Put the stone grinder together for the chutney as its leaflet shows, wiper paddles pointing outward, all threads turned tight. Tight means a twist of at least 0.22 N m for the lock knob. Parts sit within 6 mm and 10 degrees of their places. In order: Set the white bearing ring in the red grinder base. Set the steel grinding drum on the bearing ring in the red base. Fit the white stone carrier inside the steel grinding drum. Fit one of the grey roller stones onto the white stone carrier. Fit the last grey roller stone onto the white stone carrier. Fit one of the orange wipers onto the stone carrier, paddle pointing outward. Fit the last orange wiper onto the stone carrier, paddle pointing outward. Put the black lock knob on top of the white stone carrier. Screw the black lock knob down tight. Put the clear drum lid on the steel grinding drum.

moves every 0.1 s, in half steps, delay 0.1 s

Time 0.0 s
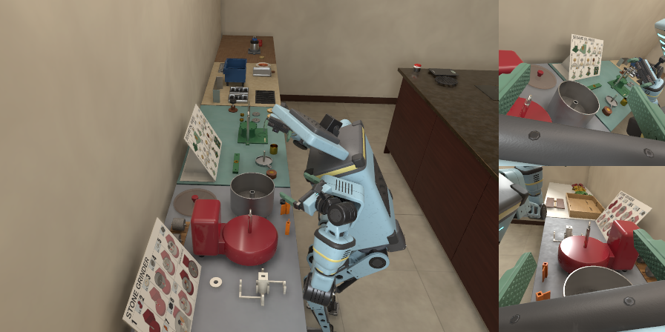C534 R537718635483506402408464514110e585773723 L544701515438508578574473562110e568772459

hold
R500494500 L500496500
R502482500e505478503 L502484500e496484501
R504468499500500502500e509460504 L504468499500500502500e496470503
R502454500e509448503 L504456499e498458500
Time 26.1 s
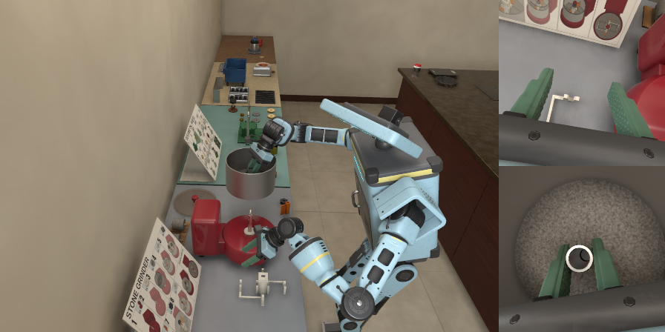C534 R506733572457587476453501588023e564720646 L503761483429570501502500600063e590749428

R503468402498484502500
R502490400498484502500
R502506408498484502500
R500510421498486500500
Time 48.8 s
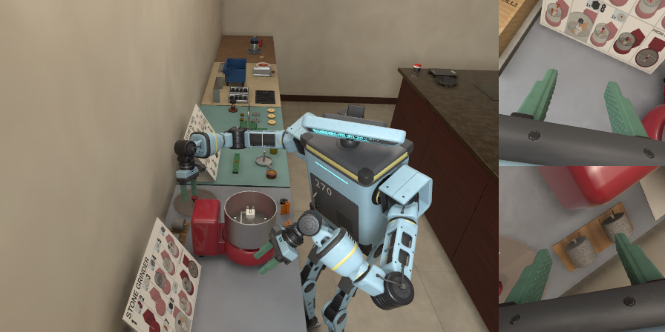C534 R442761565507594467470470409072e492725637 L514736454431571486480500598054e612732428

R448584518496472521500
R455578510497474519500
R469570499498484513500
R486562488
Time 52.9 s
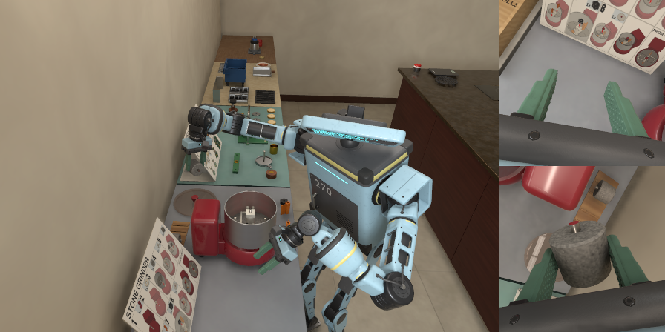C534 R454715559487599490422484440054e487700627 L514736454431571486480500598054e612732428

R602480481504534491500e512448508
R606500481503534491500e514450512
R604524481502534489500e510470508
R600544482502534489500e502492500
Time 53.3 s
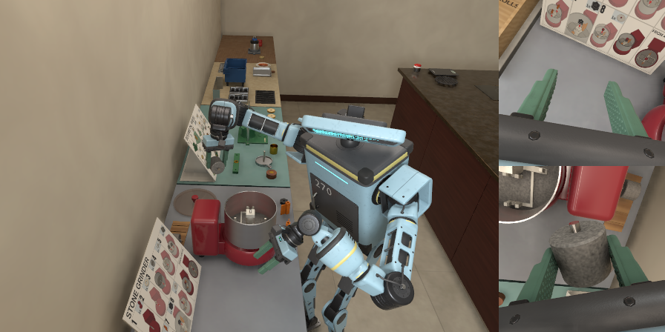C534 R476712555490599496408490463054e490688629 L514736454431571486480500598054e612732428

R589558484502534489500e497506496
R577572486502532489500e493520495
R567580486500530490500e493522493
R557574488501528492500
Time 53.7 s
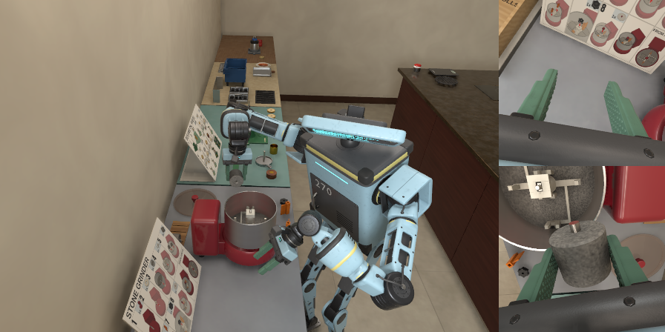C534 R494726552496600500401496487054e489688628 L514736453431571486480500598054e612732428

R541556492501520494500
R529538493499514496500
R515520495
R504506499500502498500
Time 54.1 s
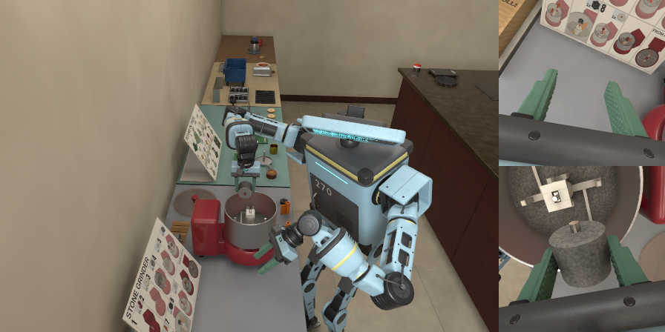C534 R503737551500600500400500501054e488692627 L514736454431571486480500598054e612732428

hold
hold
R517514503502496500500
R532532508502494502500
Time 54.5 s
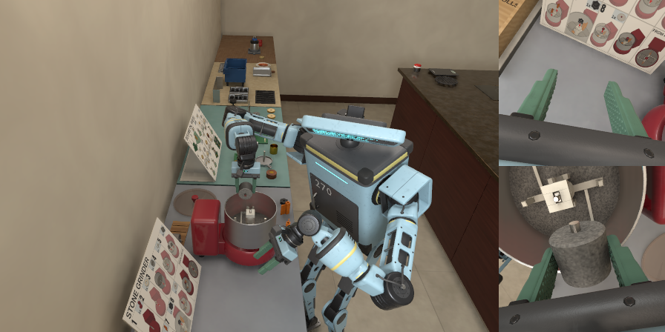C534 R503738551500600500400500501054e488693627 L514736454431571486480500598054e612732428

R526554508502494502500
R513570502
R504570499
R502560498
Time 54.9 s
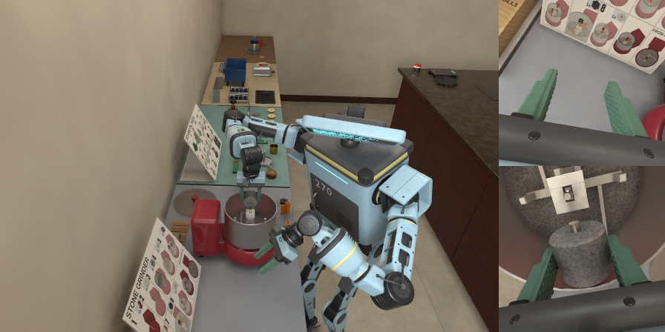C534 R508752552500600502400500498054e487698626 L514736454431571486480500598054e612732428

R502548498e498516498
R502540498e498512500
R500536498e499514496
R500536498
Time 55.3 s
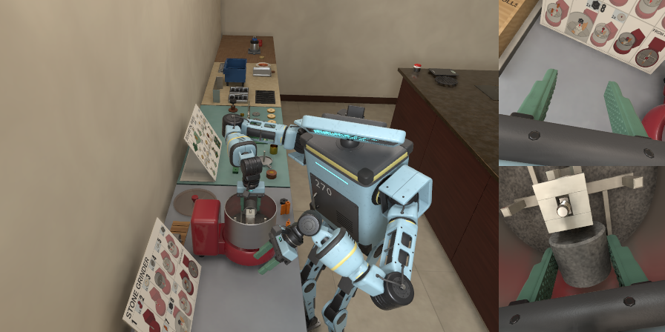C534 R508763551500600501400500498054e487703625 L514736454431570486480500598054e612732428

R500532500
R500526500
R500514500
hold
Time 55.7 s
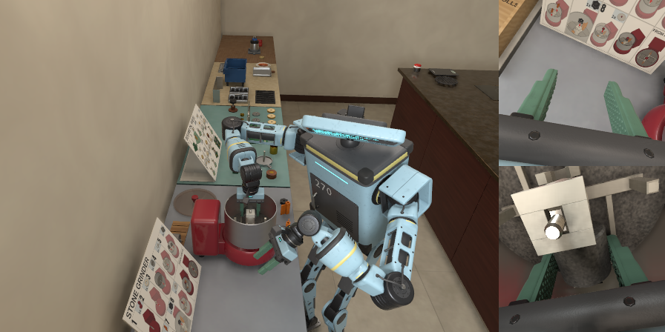C534 R508769551500600501400500498054e486706625 L514736454431571486480500598054e612732428

hold
R500498500
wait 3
R500500500500500500511
hold
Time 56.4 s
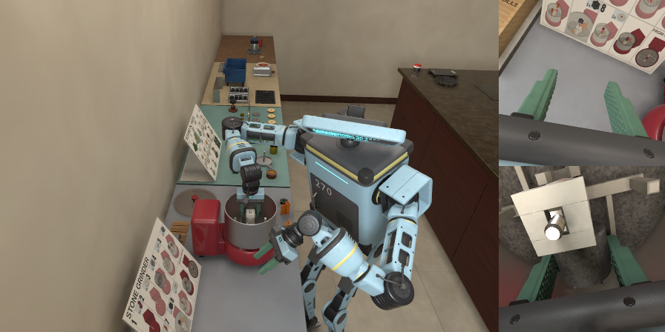C534 R508769551500600501400500498054e486706625 L514736454431571486480500598054e612732428

hold
hold
hold
R500482500
R502460500
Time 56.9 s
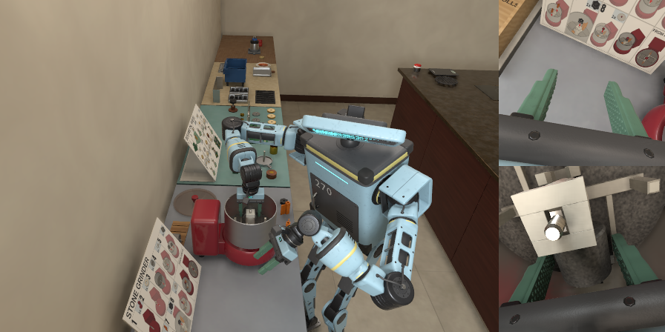C534 R508769551500600502400500498065e486706625 L514736454431571486480500598054e612732428

R502438500
R500422500
R500416500
R496416499e504458501
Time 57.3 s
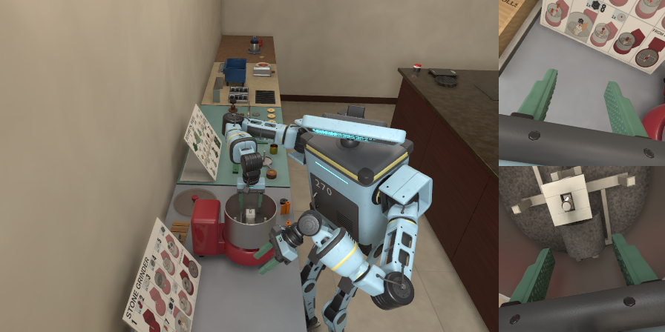C534 R508754551500600501400500498065e487701625 L514736454431571486480500598054e612732428

R469436497500508498500
R435462498497518496500
R417484501495530493500
R416494499491540494503
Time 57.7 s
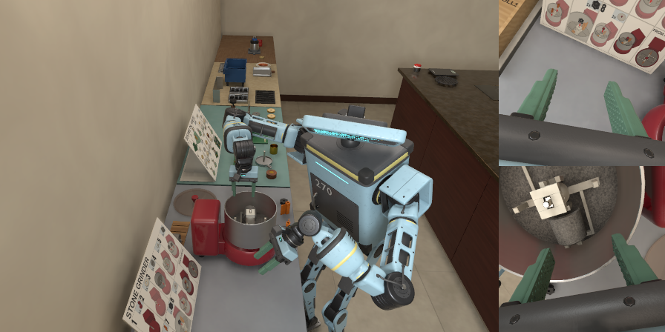C534 R498742551502600500400502508065e488695627 L514736453431571486480500598054e612732428

R416500497489548494500
R412500498489552494504
R404500497487554494500
R396500497487554494500e501504504
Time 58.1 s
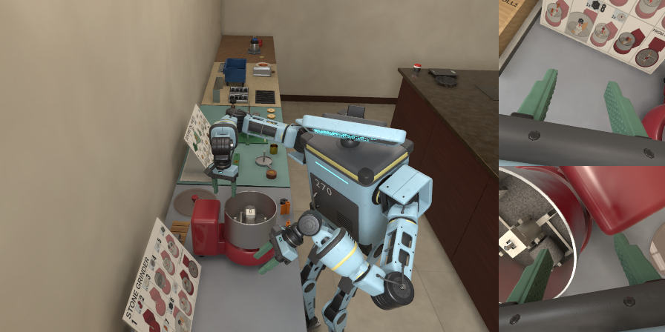C534 R479742550506599490410510543069e489698632 L514736454431571486480500598054e612732428

R394504499487554494500e500500498
R398508498487554494500
R408514496487554494500
R418522497489554494503
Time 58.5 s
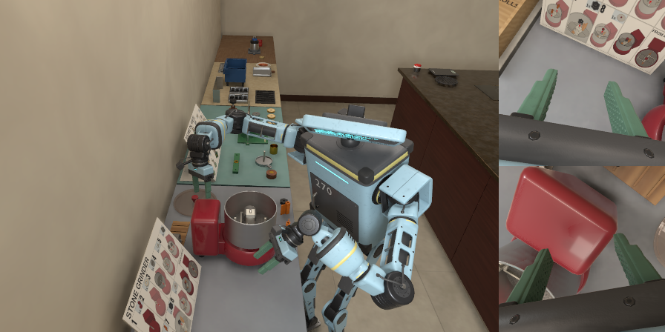C534 R456743550504597478436520574069e489699632 L514736454431570486480500598054e612732428

R420536496487554498500
R418554497488552502500
R435578498486552503500
R457594498487552504500
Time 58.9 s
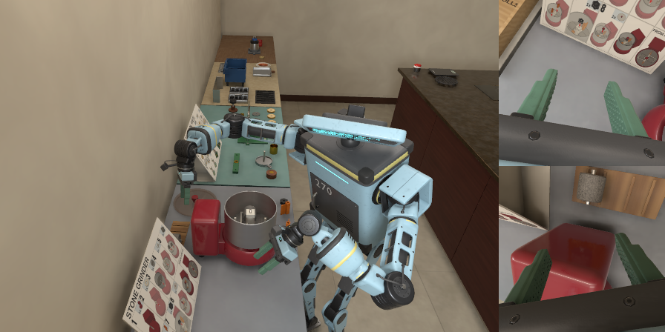C534 R439752549494595469471528591072e488703629 L514736454431571486480500598054e612732428

R471592497489546504500
R481578495491538504500
R488564492494522503500e499516496
R492548489
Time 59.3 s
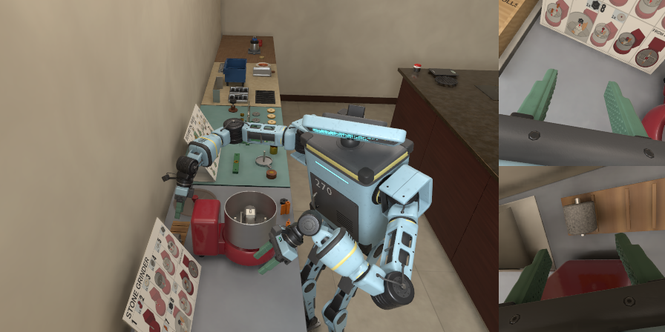C534 R433771549481592465500535594072e488711630 L514736454431571486480500598054e612732428

R494526491
R499510496
R502502498500500500500
R502500500
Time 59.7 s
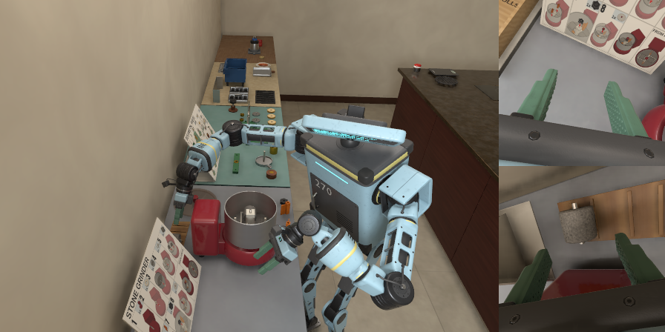C534 R432776547481592465501536593072e487712628 L514736454431571486480500598054e612732428

R500500500
R491510496
R478522490500502500500
R465536486
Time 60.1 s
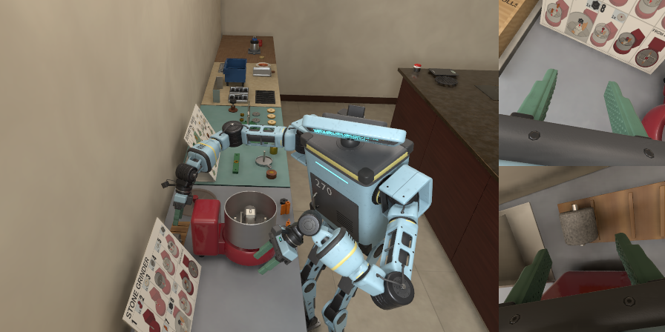C534 R430778546481592465501536593072e487713627 L514736454431571486480500598054e612732428

R454544482500502500500
R452546480500504500500
R456544482
R465536486
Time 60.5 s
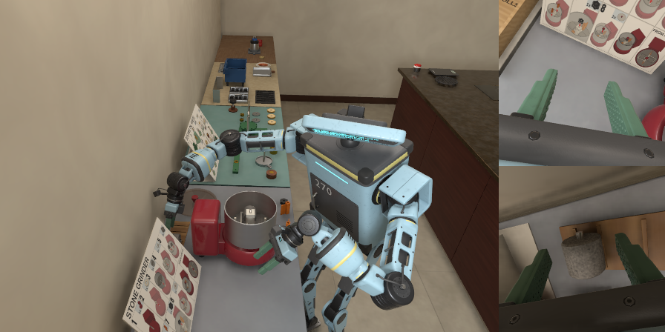C534 R421787542480592466504536593072e486718616 L514736453431571486480500598054e612732428

R498500500
R500504498
hold
hold
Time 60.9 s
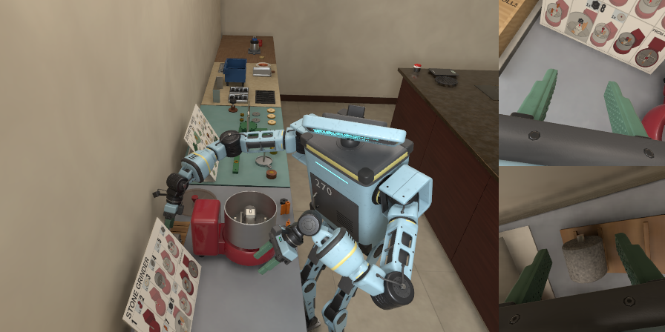C534 R421787542480592466503536593072e486719615 L514736454431571486480500598054e612732428

hold
R514500499
R530502497500502500500
R535502494
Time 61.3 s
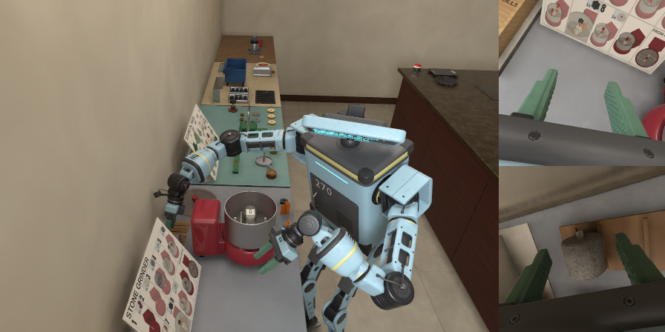C534 R423787542480592466504536593072e486719616 L514736454431571486480500598054e612732428

R531504494500502500500
R521512492
R510518490
R503514493
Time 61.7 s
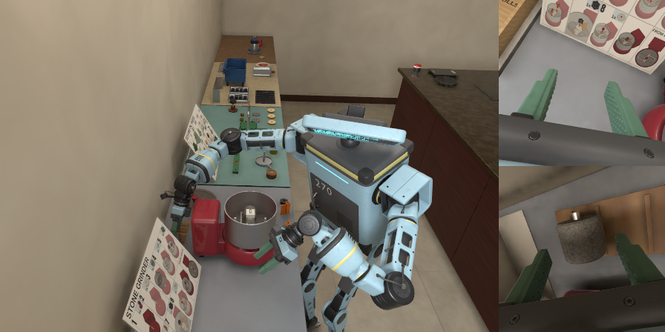C534 R429789541479592466505536593072e486718619 L514736454431571486480500598054e612732428

hold
R500500500
hold
R500504498
R495516495
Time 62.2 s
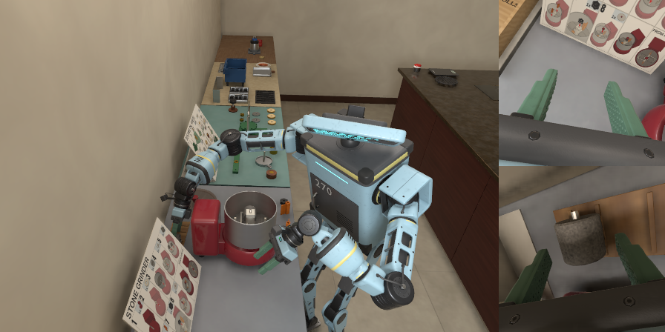C534 R429790540479592466505536593072e486719618 L514736454431571486480500598054e612732428

R492528489
R492532487
R492528489
R495516495
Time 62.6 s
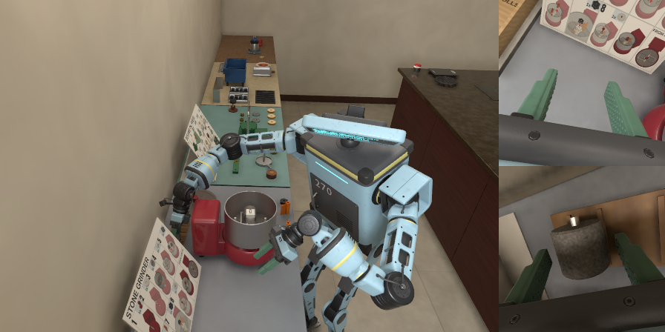C534 R428796538480592466505536593072e486722614 L514736453431571486480500598054e612732428

hold
hold
R500500500500500500464
hold
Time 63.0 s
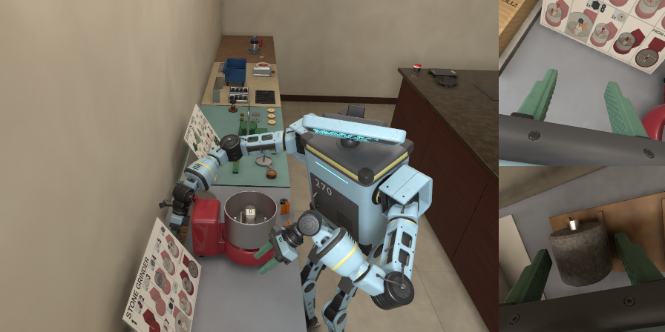C534 R427797537479592466505536593072e486723613 L514736454431571486480500598054e612732428

hold
hold
hold
hold
R500476500
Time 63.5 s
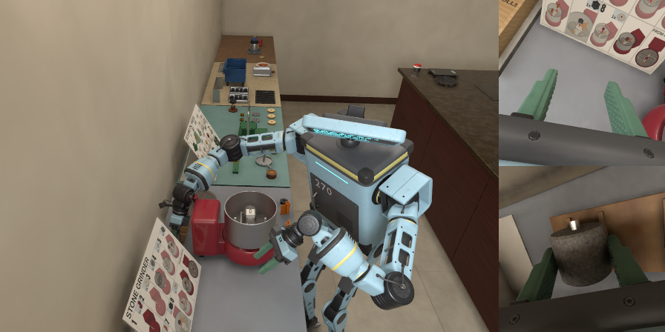C534 R427797537479592466505536593054e486723613 L514736454431571486480500598054e612732428

R500450500
R502424500500496500500
R508412499502490500500
R510398498502484502500
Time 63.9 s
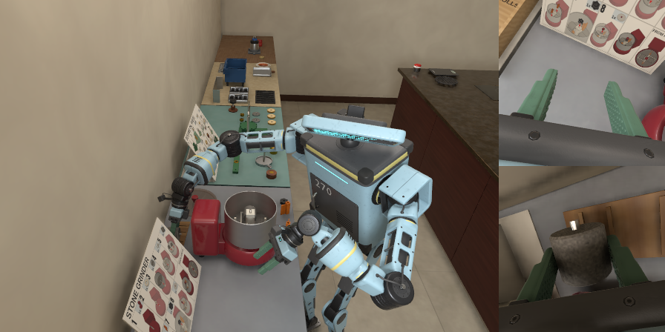C534 R428786537480592466503535594054e486719615 L514736454431571486480500598054e612732428

R514390497504478501500
R516388499504476501500e497448507
R520388498504476501500
R536394496506474501500
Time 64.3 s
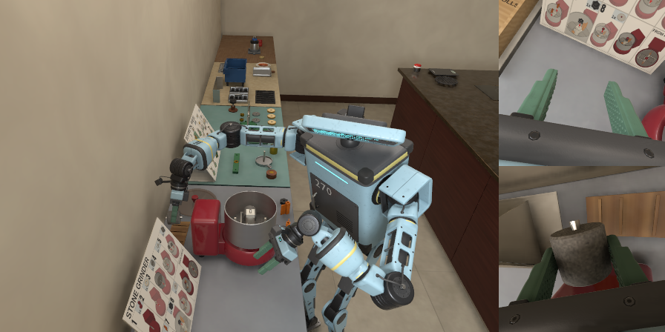C534 R431762537485593466487532594054e485709618 L514736454431571486480500598054e612732428

R552402493506470501500
R564420492507462505500
R570442491507454507500
R578462492508448509500
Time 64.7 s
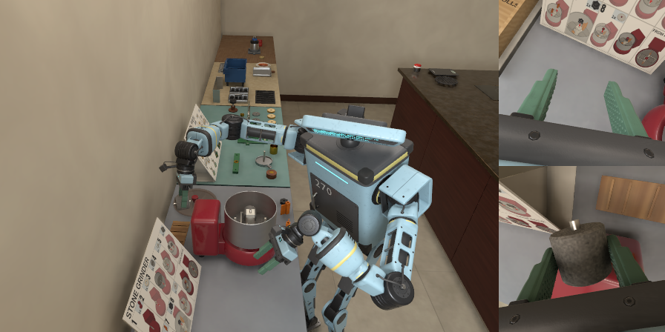C534 R442743536491594468463526589054e486700620 L514736453431571486480500598054e612732428

R586472491508442511500
R594482489510442510500
R599490488510442510500e503486504
R599496488508442511500e502488500
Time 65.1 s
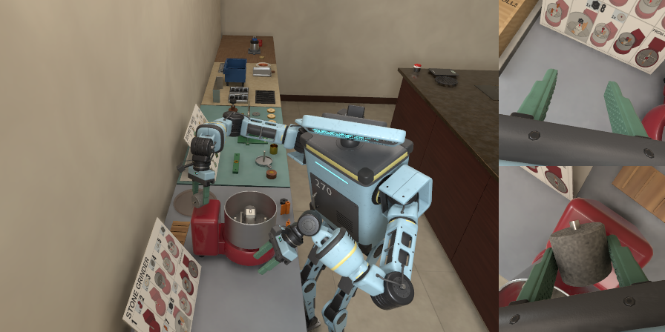C534 R462738534496596472427516567054e486698622 L514736454431571486480500598054e612732428

R596498491508442511500e501490494
R588500490510442510500
R580500492510444508500
R579500490505456507500
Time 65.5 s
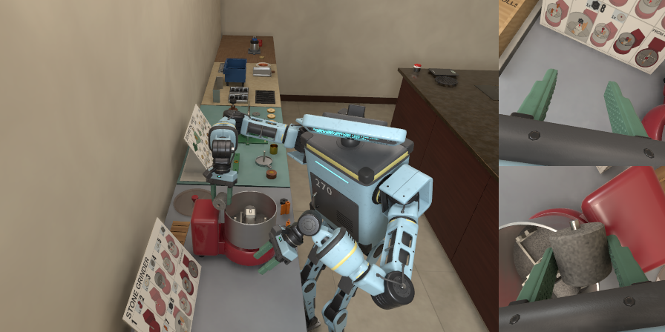C534 R482738532499598479404506529054e487695621 L514736454431571486480500598054e612732428

R580498492503470506500
R566498492501476504500
R544498494501478504500
R520498498500488502500
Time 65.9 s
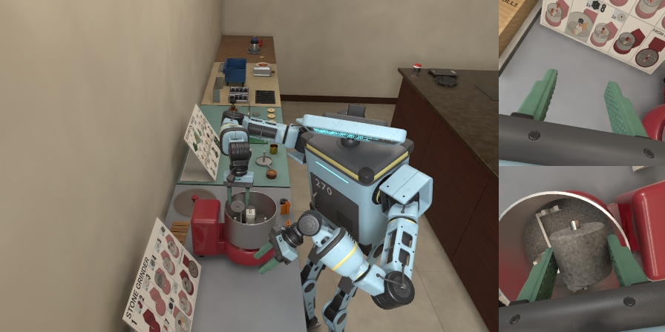C534 R497738530500598481400501505054e486694617 L514736454431571486480500598054e612732428

R506498499
hold
hold
R517506491498498500500
R535516479498496500500
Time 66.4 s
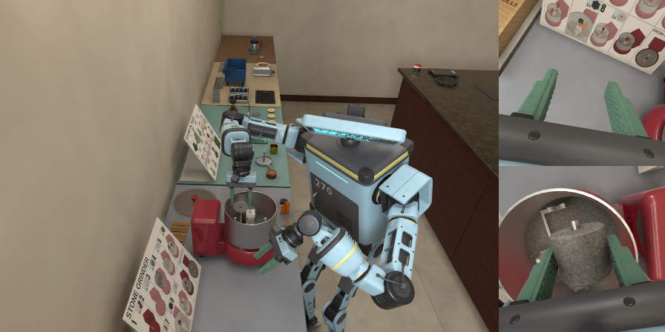C534 R499738530500598481400500502054e486694617 L514736454431571486480500598054e612732428

R544530472500496500500e496500466
R542544472500496500500
R525556483
R509564496
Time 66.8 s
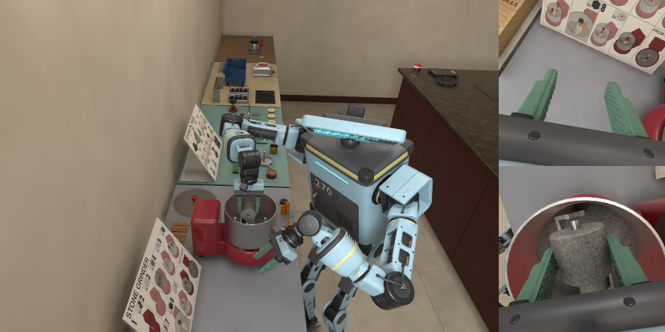C534 R507745524500598480400500499054e485695610 L514736453431571486480500598054e612732428

R501562504
R499550504
R499540504
R500534502
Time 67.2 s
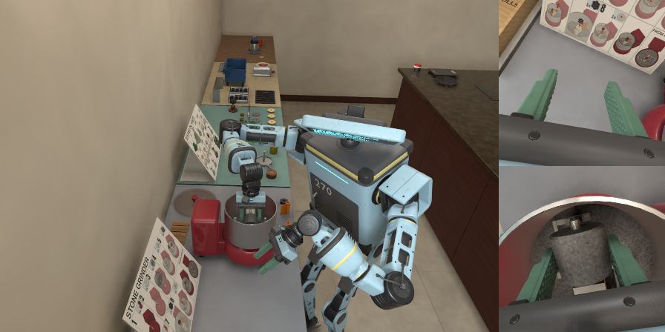C534 R508758524500598480400500499054e484702609 L514736454431571486480500598054e612732428

R500534502
R500534502
R500530500e500508498
R500522500
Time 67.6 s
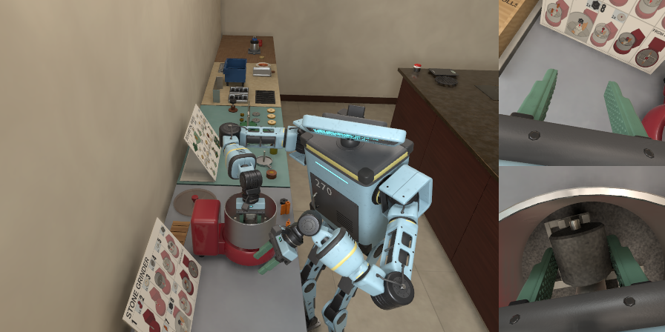C534 R508767525500598480400500499054e484707609 L514736454431571486480500598054e612732428

R500512502
hold
hold
R500498500500500500500
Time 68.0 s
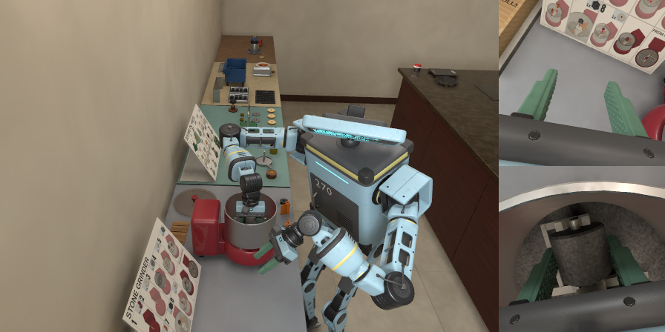C534 R508769524500598480400500499054e484707609 L514736453431571486480500598054e612732428

hold
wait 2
R500500500500500500511
hold
hold
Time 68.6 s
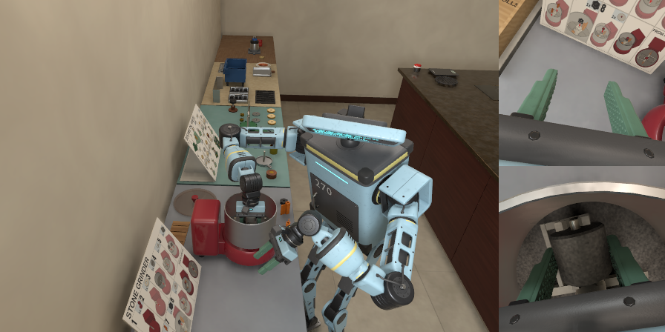C534 R508769524500598480400500499055e484707609 L514736454431571486480500598054e612732428

hold
hold
R501484504
R500464510
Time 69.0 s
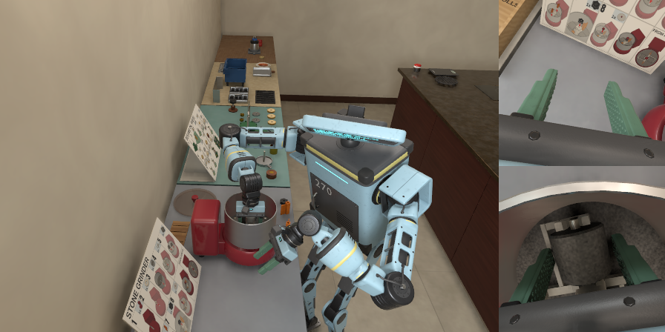C534 R508769525500598480400500499065e484707609 L514736454431571486480500598054e612732428

R500442512
R501428514
R499422516
R499422516
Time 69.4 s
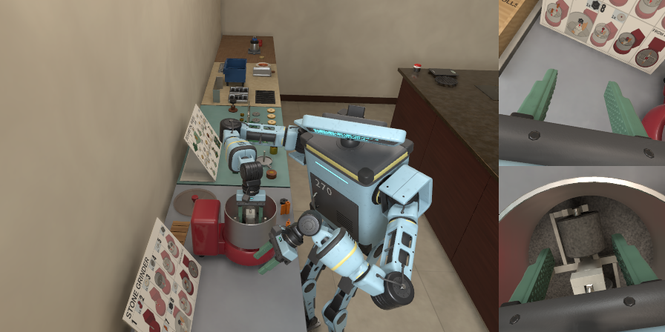C534 R508755528500598480400500499065e485702612 L514736454431571486480500598054e612732428

R484432511490502500500e508470533
R464446504476506500497
R447462497462510501500
R434476494452514503486
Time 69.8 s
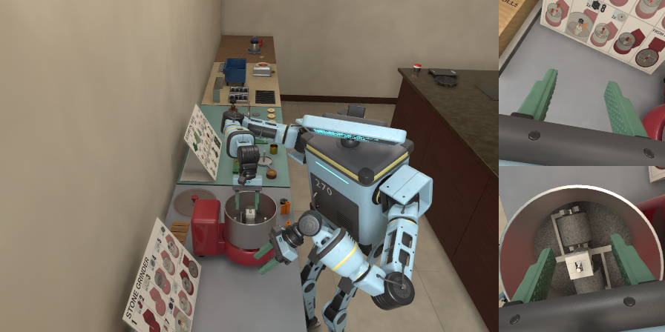C534 R503741529499595467400500502062e486696621 L514736453431571486480500598054e612732428

R431482492450514503500
R437482491452512505493
R448484493462510505500
R463488497474506503500
